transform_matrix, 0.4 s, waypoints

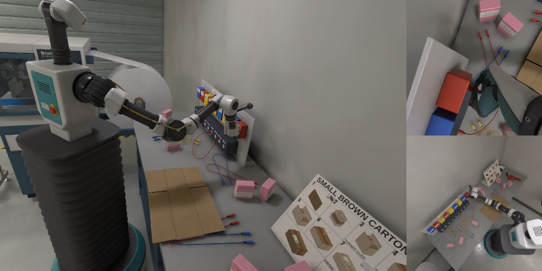R 542 -571 198, 70 28 -66, -47 -51 -72, 0, tips 17 37 105, 19 57 108, 7 43 64, -9 41 58, -20 38 54. Base. Camera -544 -929 764, 79 40 -47, 49 -87 9
matrix: 0.535 -0.470 0.702 0.542 -0.813 -0.512 0.277 -0.571 0.229 -0.719 -0.657 0.198; gripper: 0.000; thumb: 0.017 0.037 0.105; index: 0.019 0.057 0.108; middle: 0.007 0.043 0.064; ring: -0.009 0.041 0.058; little: -0.020 0.038 0.054
base: 0.000 0.000 0.000

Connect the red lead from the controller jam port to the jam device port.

matrix: 0.537 -0.469 0.701 0.540 -0.812 -0.514 0.278 -0.569 0.230 -0.718 -0.657 0.198; gripper: 0.001; thumb: 0.022 0.061 0.088; index: 0.025 0.031 0.086; middle: 0.007 0.043 0.065; ring: -0.010 0.041 0.057; little: -0.019 0.038 0.055
base: 0.000 0.001 0.000
